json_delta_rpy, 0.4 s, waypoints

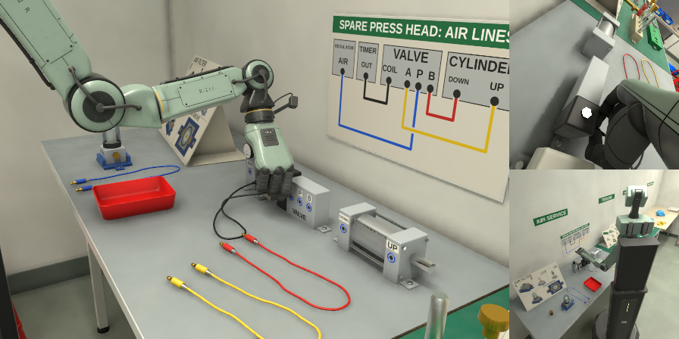R 506 324 38, -13 17 -98, 58 -79 -21, 0, tips 20 43 127, 25 66 131, 8 54 76, -13 52 67. Base. Camera 741 -623 455, -26 90 -34, 96 28 0

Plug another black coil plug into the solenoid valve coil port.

{"arm": {"position": {"x": 9.3, "y": 11.4, "z": 1.1}, "rotation": {"roll": 0.1, "pitch": 0.0, "yaw": -2.3}, "thumb": {"thumb_x": 5.3, "thumb_y": 16.6, "thumb_z": -9.4}, "index": {"index_x": 4.1, "index_y": -16.6, "index_z": -11.6}, "middle": {"middle_x": 0.0, "middle_y": -0.8, "middle_z": 0.6}, "ring": {"ring_x": 0.0, "ring_y": 0.0, "ring_z": -0.1}}}
